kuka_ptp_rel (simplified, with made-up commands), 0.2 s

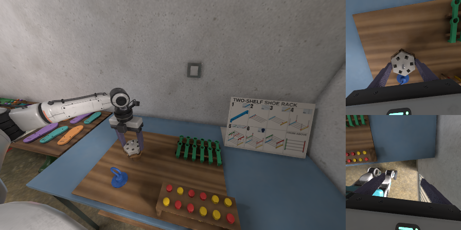R joints 125 73 -88 122 -61 113 -125, 310 -320 320, 0 0 -100, 0 -100 0, 128. L joints 78 75 -79 108 87 -91 47, 413 390 113, 0 0 -100, 25 -97 0, 84. Torso joints 363. Base. Camera 150 39 552, 75 37 -55, 44 -90 0

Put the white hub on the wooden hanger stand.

L: GRIP(94.5)
